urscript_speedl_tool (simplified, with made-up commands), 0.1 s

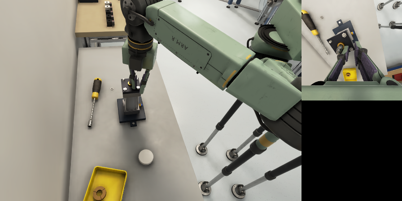R -4 418 398, 0 100 0, 97 0 -23, 15. Base. Camera 584, 6 78 62, 100 -8 0

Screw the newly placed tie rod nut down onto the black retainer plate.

speedl(in_tool([0.002, -0.011, 0.005, -0.03, 0.01, -2.26]), a=5)
rq_move(223)
set_base([0.000, 0.000, 0.00])
